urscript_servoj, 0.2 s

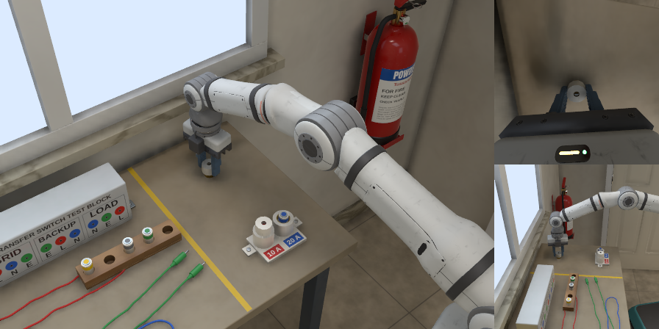R joints 11 70 44 0 66 -98, 788 -137 28, -1 0 -100, -100 5 1, 34. Torso joints 563. Camera 93 595 1047, 44 -55 -71, -78 -62 0
servoj([0.1862, 1.2295, 0.7703, -0.0021, 1.1468, -1.7090])
rq_move(175)
set_torso([0.563])

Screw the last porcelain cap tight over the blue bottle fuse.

servoj([0.1868, 1.2276, 0.7723, -0.0024, 1.1472, -1.7085])
rq_move(255)
